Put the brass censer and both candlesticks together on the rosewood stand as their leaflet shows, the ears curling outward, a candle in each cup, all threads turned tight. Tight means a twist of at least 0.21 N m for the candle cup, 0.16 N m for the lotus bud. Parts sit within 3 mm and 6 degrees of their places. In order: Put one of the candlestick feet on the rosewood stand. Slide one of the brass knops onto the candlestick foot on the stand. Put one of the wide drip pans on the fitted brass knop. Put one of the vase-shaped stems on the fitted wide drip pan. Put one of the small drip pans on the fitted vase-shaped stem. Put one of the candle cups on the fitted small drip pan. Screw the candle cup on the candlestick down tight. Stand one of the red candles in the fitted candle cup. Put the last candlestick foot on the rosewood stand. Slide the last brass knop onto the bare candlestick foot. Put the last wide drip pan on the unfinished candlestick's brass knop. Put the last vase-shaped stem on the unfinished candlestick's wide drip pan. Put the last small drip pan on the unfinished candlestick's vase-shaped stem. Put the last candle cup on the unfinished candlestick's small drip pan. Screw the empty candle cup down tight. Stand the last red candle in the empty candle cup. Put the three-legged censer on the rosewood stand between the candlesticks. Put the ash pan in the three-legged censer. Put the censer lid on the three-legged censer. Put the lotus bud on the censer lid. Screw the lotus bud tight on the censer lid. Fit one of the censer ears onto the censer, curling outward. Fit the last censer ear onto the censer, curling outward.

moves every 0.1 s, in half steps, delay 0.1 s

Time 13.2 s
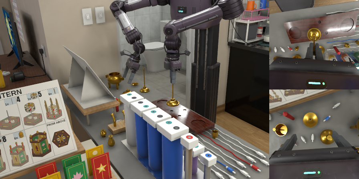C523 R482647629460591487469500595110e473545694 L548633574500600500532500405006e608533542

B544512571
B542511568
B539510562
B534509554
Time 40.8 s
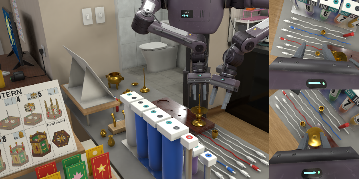C523 R574639537496587450400500509034e509547565 L583632501467591473436499577050e673535531

R492438503e499446488
R484460501498498500522e486456495
R468480501498494500500e465472509
R452492502498494500500
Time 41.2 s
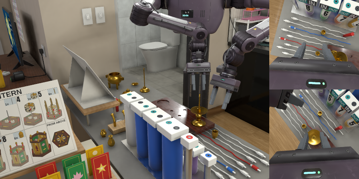C523 R572627537496586449400500508034e508538563 L584632501467591473436499577050e673535531

R432498505498494500500
R416498507498494500500
R410494509498496500500
R411490513
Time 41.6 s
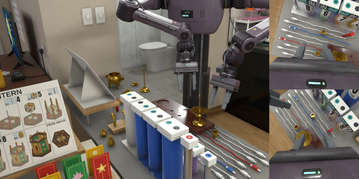C523 R556626538498586448400500503056e492533569 L583632501467591473436499577050e673535531

R413490515500498500500e417464565
R413490513e424464576
R411496511500498500500e427474588
R410502507502498500500e424506602
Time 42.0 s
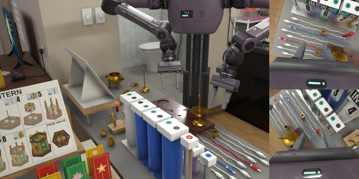C523 R537625540499585448400500502056e474526584 L584632501467591473436499577050e673535531

R410510505504496500500e431526612
R410518503e452524602
R414524501504496500500e465520585
R416528499504496500500e480516570
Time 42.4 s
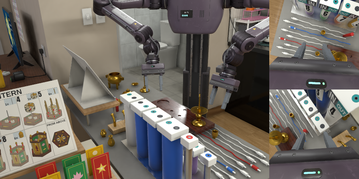C523 R517628540500587450400500500056e459528607 L583632501467591473436500577050e673535531

R417534497504496502500e486512549
R419538494506496502500e491518537
R421540492506496500500
R421540490506496500500
